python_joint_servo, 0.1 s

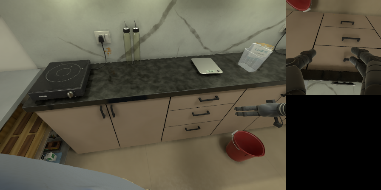R joints 99 54 -116 108 -34 -7 8, 856 -224 761, 46 41 -79, -66 75 0, 100, tips 0 -62 177, 15 61 178, -15 61 178. Torso joints 543. Base. Camera 123 39 1361, 58 39 -71, 55 -83 -1
arm.servo_j([1.734, 0.943, -2.027, 1.885, -0.585, -0.129, 0.146])
arm.gripper.move(0.100)
arm.move_thumb(0.000, -0.062, 0.177)
arm.move_index(0.015, 0.061, 0.178)
arm.move_middle(-0.015, 0.061, 0.178)
torso.move(0.543)
base.move(0.000, 0.000, 0.000)

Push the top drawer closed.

finish()
